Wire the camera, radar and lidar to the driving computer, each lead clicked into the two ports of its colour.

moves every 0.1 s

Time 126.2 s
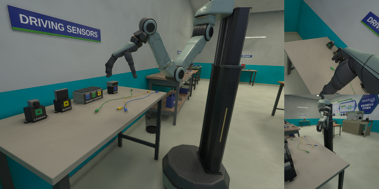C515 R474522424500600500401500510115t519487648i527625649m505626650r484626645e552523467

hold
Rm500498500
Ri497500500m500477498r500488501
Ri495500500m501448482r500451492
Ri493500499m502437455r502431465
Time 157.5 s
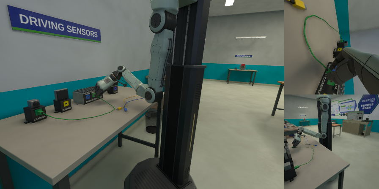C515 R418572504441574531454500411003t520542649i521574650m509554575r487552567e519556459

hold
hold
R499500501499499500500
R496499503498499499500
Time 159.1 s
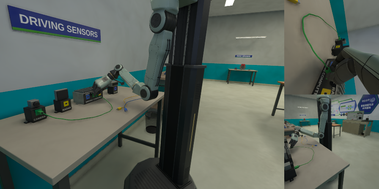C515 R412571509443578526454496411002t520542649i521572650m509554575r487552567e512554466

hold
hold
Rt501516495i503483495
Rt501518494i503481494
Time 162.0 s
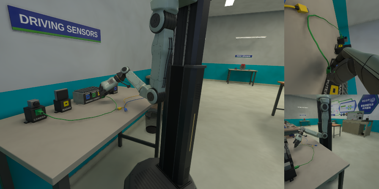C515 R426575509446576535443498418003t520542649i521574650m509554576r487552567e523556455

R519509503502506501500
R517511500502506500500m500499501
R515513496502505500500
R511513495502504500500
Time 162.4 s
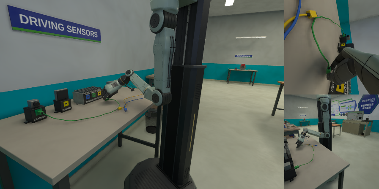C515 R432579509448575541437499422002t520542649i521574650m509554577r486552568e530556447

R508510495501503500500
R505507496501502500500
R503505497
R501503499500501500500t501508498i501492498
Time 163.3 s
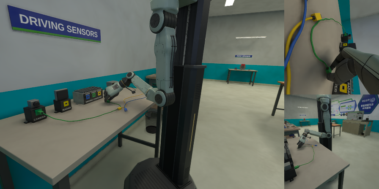C515 R435582507450574544434500425003t519542649i521573650m509553577r486552568e534555442

Rt500500499i500501500
Rt500499500
Ri500501500
Rt500499500
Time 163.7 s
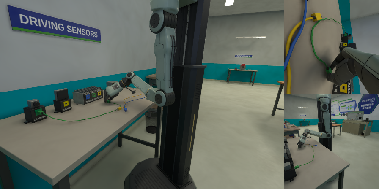C515 R435583507450574544434500425005t519540649i521575651m509553577r486552568e534555442

Rt501497500i500503500
Rt500493500i499506500m500500502r500499503
Rt501490500i499509500m500501505r500497507
Rt500489500i499510500m500499505r500497508
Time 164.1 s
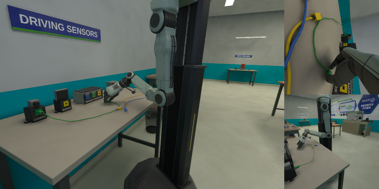C515 R435583507450574544434500425015t519533649i520581651m509554579r487550572e534555442

Rt500491500i499508500m500497506r500499506
Ri500504500m499499507r500500504
Rm499500506r500500503
Rm500500503
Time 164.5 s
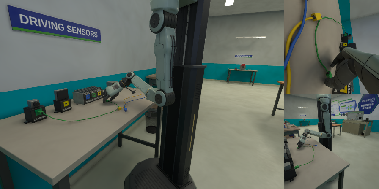C515 R435583507450574544434500425027t519525649i520589651m508552588r487549579e534555442

Rm500501502
Ri499499499m500501501
hold
hold
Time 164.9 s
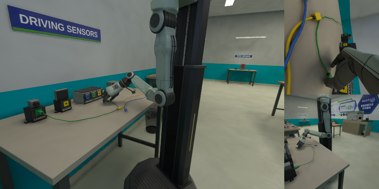C515 R435583507450574544434500425027t519524649i519588650m508552589r487549579e534555442

R500499500
R500497499
R501495499
R502491499
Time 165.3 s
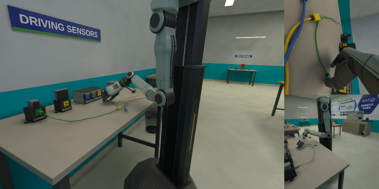C515 R435581507450574544434500425027t519524649i519588650m508553589r487549579e534555442

R503487499
R502486500
R502488500
R501492500
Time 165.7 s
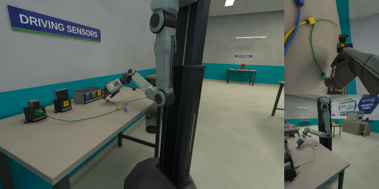C515 R436576507450574544434500425027t519524649i519588650m508553589r487549579e533556443

R501495500
hold
hold
hold
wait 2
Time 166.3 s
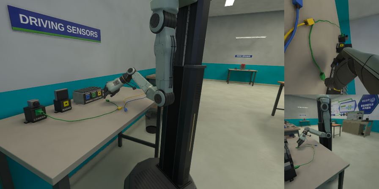C515 R436575506450574544434500425027t519524649i519588650m508553589r487549579e533556443

R499503502500501500500t500504500i500497500
R497507505500503500500t500506500i500496500
R496512507500505500500i500496500
R496515508500506500500t500505500i500496500
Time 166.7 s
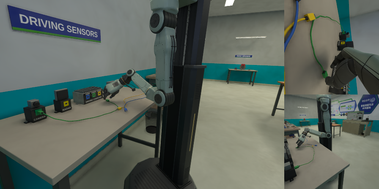C515 R435579509452574547430500429019t519530649i520584650m508553589r487549579e533556443

R497515506500506500500t500505500i500496500
R498512504500505500500t500505500i500496500
R499507502500504500500t500505500i500496500
R499503500t500504500i501496500
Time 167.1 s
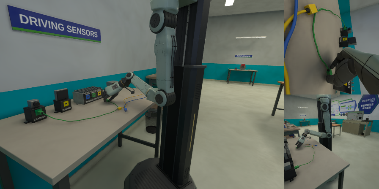C515 R435583511456575550425500434011t519536649i520580650m508553589r487549579e534555442

Rt500505500i501495500
Rt500505500
Rt500505500i500495500
Rt500505500i501495500
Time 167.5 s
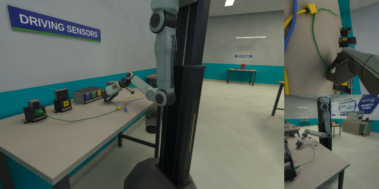C515 R434583511456574550425500433004t519542649i521576651m508553589r487549579e535555442

Rt500505500i501494500
R500501501t500504499i501494499
Rt501513495i502485495m500500497r500500498
R500501501t503522491i504477491m500500496r500500496
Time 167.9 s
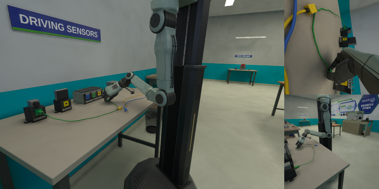C515 R434583511455574550425500433001t519543649i521574651m508553589r487549579e535555442

R500496500t503525490i504475490m500500496
R500490500t503525490i504475490m500500496r500500497
R498482498500497500500t502518494i503482494m500500496r500500497
R494477496500493500500t502511497i502489497m500500496r500500497
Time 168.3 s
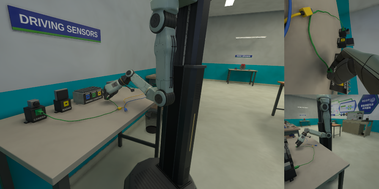C515 R434579510455574549426500432000t519544648i521573650m508553583r487549574e534556443

R487480491500488500500m500500496r500501497
R480485486500485500500t502514495i502486495m500500496r500501497
R478492485500485500500t502513496i502487496m500500497r500501497
R478496488500486500500t502516495i502485495m500501497r500501497
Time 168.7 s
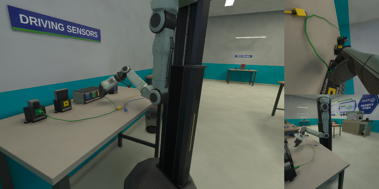C515 R426572505446574540441501419001t519543649i521574650m508553578r487550570e527556451

R480499494500488500500t503518494i503482494
R484500499499491500500t503521493i503480493m500501498r500501498
R489500502499494500500t503519494i503482494r500501499
R493500502t502511497i502489497r500501499
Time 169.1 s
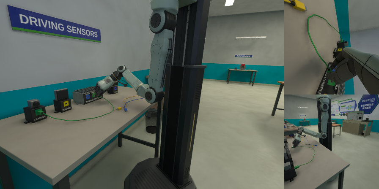C515 R418572504441575531454500411001t519544649i521574650m508554576r487551568e520556458

R497500501500499500500
hold
hold
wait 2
R498500504
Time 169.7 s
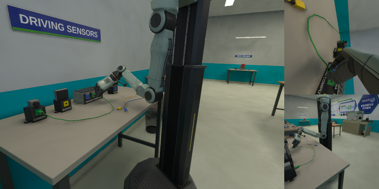C515 R418572504441575531454500411002t520543649i521574650m508554576r486552567e519556459

R495500507499500500500
R494500508
R494500508499501500500
R495500506
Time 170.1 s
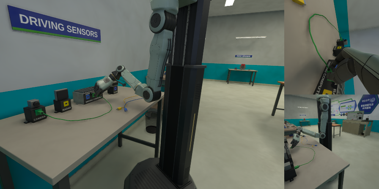C515 R416572508441575530454499411002t520543649i521574650m508554576r486552567e517555462

R496500503
R498500503
R500500504
R499499503
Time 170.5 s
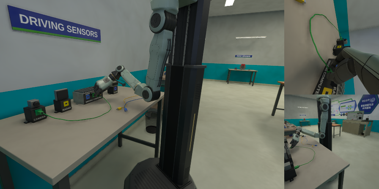C515 R415572509441575530454499411002t519543649i522574650m508554576r486552567e515555463

R496500502t503514495i502486495
R494500502t503517494i502483494
R493500503t503519493i502481494
Rt503522492i503479493
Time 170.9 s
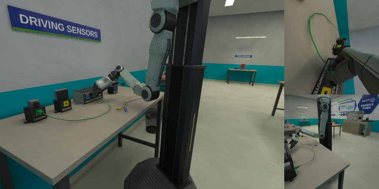C515 R413572510441575530454499411001t520544649i521574650m508554575r487552567e514555464

Rt503524491i504476492
Rt503524490i504475490
hold
R497500503t504526489i505473489
R495501505t504528489i505472489
R493501507
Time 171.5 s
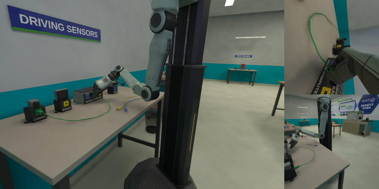C515 R413572510441575529454499411001t520544648i521573650m508554575r486552567e514555465

R490501508
R490501508
R490501508501501501500t502527488i505471488
R489502508
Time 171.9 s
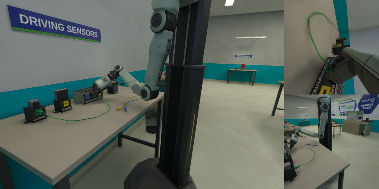C515 R411572511441575529454499411000t523545648i522574650m508554575r486552567e512554466

R489502508
hold
hold
hold
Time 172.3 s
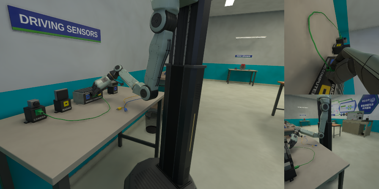C515 R411572511441575529454499411000t524546648i522575650m508554575r486552567e512554466

R497502502
R502501499
R502501499
hold
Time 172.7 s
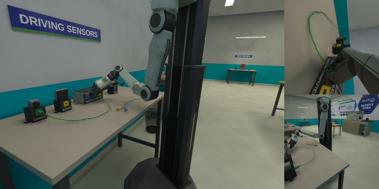C515 R411572511441575530454499411000t522546648i522575650m508554575r487552567e513555465

R502500500
Rt501524491i504473490
R501500500t502527489i505470488
hold
Rt502524491i505473490
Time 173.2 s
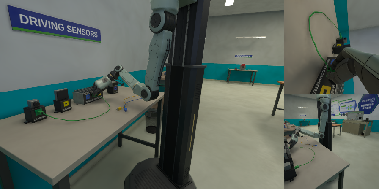C515 R412572511441575530454499411000t521546648i521575650m508554575r486552567e513555465

Rt502525490i505471489
Rt502520492i504477492
Rt500507498i501492498
Rt500499500i500500499
Ri500501500
Rt500499500
hold
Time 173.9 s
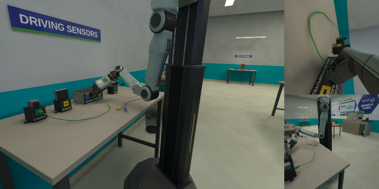C515 R412572511441575530453499411004t521544648i520578651m508554575r487552567e513555465

Rt500497500i500502500
Rt499490500i499505499m500498503r500499503
Rt499487500i499509499m500499505r500499506
Rt499486500i499510499m500499509r500499506
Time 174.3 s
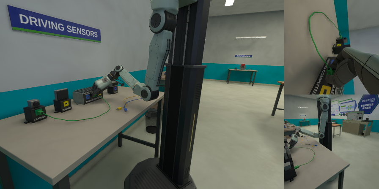C515 R412572511441575530453499411017t520532648i520585650m508553580r487551572e513555465

Rt499490500m500499509r500499507
Ri500502500m500500507r500499506
Rt500497500m500500504r500498505
hold
Ri500499500m500500502
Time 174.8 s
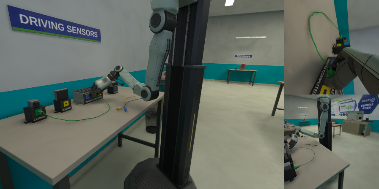C515 R412572511441575530453499411027t519525648i520589650m508552588r487548579e513555465

hold
R501499500
R503496499
R506491497
R510484495
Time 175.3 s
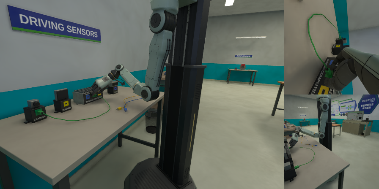C515 R414569510441575530453499411027t520524648i520588650m508552590r487548579e514555464

R514479493
R515479493
R514483494
R510488496
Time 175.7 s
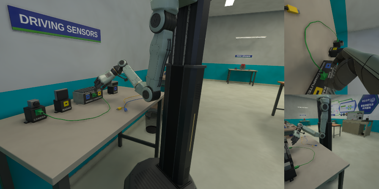C515 R420561507441574530453499412027t520524648i520588650m508552590r487548579e516555463

R506493498
R502497499
hold
R500500500
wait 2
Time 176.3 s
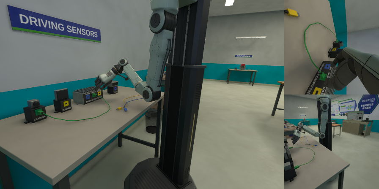C515 R421559506441575530454499411027t520524648i520588650m508552590r487548579e516555463

B500500497
B500500492
B500500485
B500500479
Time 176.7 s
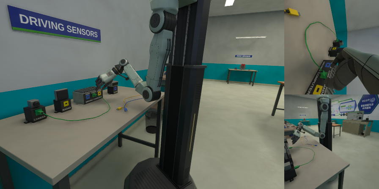C515 R422559509441575532451499413027t520524648i520588650m508552590r487548579e516555463

B500500473
B500500468
R500500501 B500500463
B500500458
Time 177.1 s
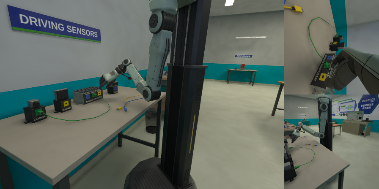C515 R426559519444575536445499417027t520524648i520588650m508552590r487548579e516555466

B500500453
B500500449
B500500446
B500500442
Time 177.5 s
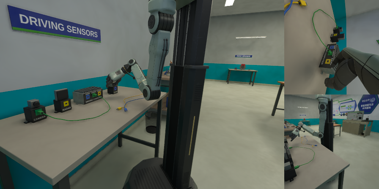C515 R437559538451575545431499427027t520524648i520588650m508552590r487548579e517555470

B500500439
B500500436
R501499500 B500500434
B500500433
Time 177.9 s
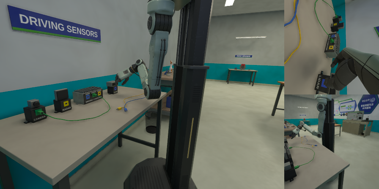C515 R454559557461575554419499442027t520524648i520588650m508552590r487548579e519555475

R500500500 B500500432
B500500431
B500500431
B500500432
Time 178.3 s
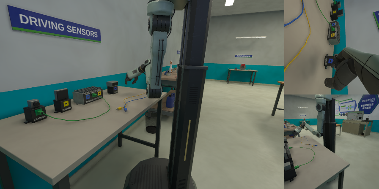C515 R475559574473575561408499460027t520524648i520588650m508552590r487548579e522555480

B500500433
B500500434
B500500436
B500500439
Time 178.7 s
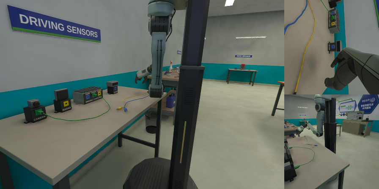C515 R499559585486575565402499480027t520524648i520588650m508552590r487548579e526555483

B500500443
B500500446
B500500450
B500500454
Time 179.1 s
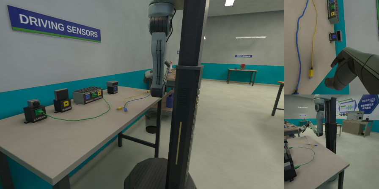C515 R520559590497575566400499496027t520524648i520588650m508552590r487548579e530555486

B500500459
B500500464
B500500469
B500500474
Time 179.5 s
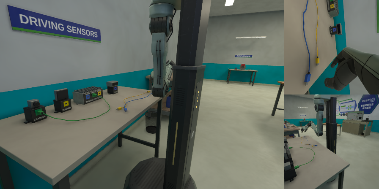C515 R534559592503575566400499507027t520524648i520588650m508552590r487548579e533555487

R499500500 B500500480
B500500486
B500500493
B498500498
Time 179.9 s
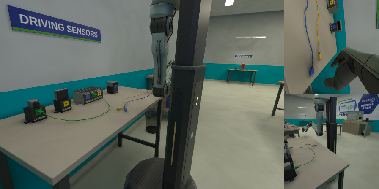C515 R541559592507575566401499512027t520524648i520588650m508552590r487548579e534555488

B491500500
B480500500
R501499498 B468500500
B458500500
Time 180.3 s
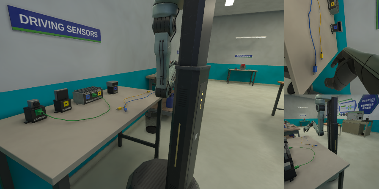C515 R547560588508575566401499512027t520524648i520588650m508552590r487548579e540555483

B450500500
B446500501
B445500501
B446500500
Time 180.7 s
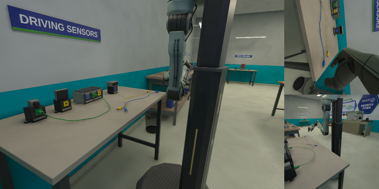C515 R565559573507575566401499512027t520524648i520588650m508552590r487548579e558555469

B450500500
B457500500
B466500500
B477500500
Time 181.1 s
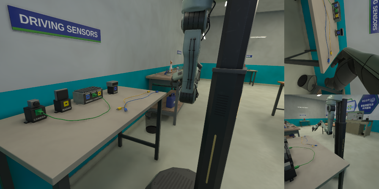C515 R581559561507574566401499512027t520524648i520588650m508552590r487548579e574555457

B489500500
hold
hold
hold
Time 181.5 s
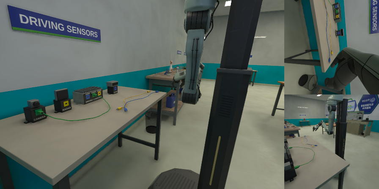C515 R583559560507575566401499512027t520524648i520588650m508552590r487548579e576555455

hold
R496499498499500501500
R488498498497499501500
R475497497495498501500
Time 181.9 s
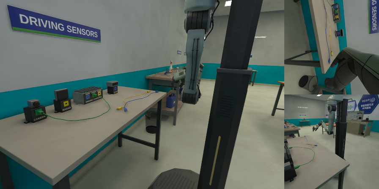C515 R581559560507576565401498512027t520524648i520588650m508552590r487548579e576555456

R465495495493497502500
R458494492491496503500
R453493491490496503500
R450494490490496503500
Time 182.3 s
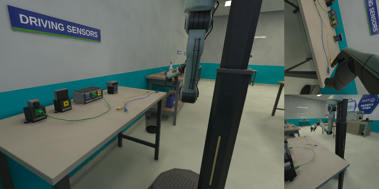C515 R562557557501584555400496507027t520524648i520588650m508552590r487548579e574555459

R450495489489495503500
R451495487489495502500
R452496484488495502500
R452497481488495502500
